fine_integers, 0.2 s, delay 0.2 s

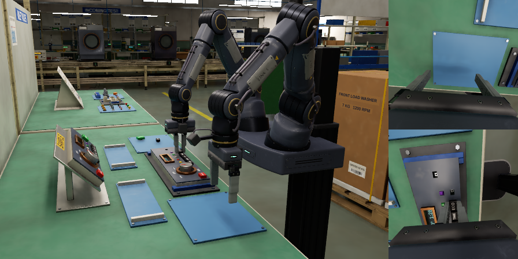R 407 -70 874, 0 -1 -100, -100 -1 0, 17. L 439 435 920, 0 0 -100, 1 -100 0, 110. Base. Camera 795 1245 1302, -31 -92 -24, -95 32 1
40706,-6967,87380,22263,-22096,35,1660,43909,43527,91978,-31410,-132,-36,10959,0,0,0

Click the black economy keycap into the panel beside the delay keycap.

40705,-6867,85743,22279,-22095,38,860,43858,43534,92001,-31400,-135,-42,11000,-15,-20,0
